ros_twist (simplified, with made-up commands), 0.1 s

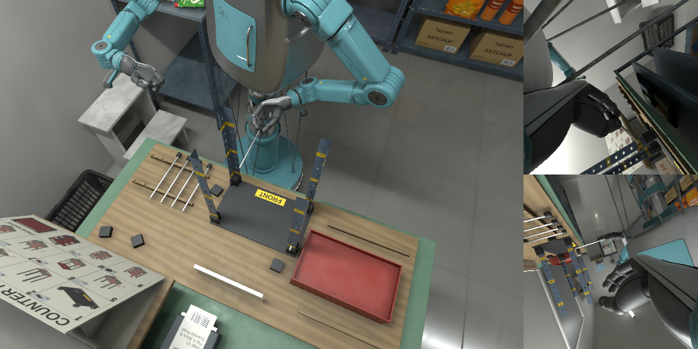R 425 -50 1095, 29 92 27, -84 38 -38, 16, tips 16 31 124, 24 62 125, 7 62 125. L 194 200 918, 91 37 -21, -38 93 -2, 6, tips 16 -36 124, 24 -54 125, 7 -60 125. Base. Camera 668 713 1785, -34 -37 -86, -73 69 -1

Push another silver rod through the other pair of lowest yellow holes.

right_twist: {linear: {x: 0.000, y: 0.000, z: 0.000}, angular: {x: 0.00, y: 0.00, z: 0.00}}
right_gripper: {position: 0.017}
right_thumb: {thumb_x: 0.000, thumb_y: 0.000, thumb_z: 0.000}
right_index: {index_x: 0.000, index_y: 0.000, index_z: 0.000}
right_middle: {middle_x: 0.000, middle_y: 0.000, middle_z: 0.000}
left_twist: {linear: {x: 0.023, y: 0.008, z: -0.001}, angular: {x: 0.00, y: 0.00, z: 0.00}}
left_gripper: {position: 0.000}
left_thumb: {thumb_x: 0.000, thumb_y: 0.000, thumb_z: 0.000}
left_index: {index_x: 0.000, index_y: 0.000, index_z: 0.000}
left_middle: {middle_x: 0.000, middle_y: 0.000, middle_z: 0.000}
cmd_vel: {linear: {x: 0.000, y: 0.000}, angular: {z: 0.00}}
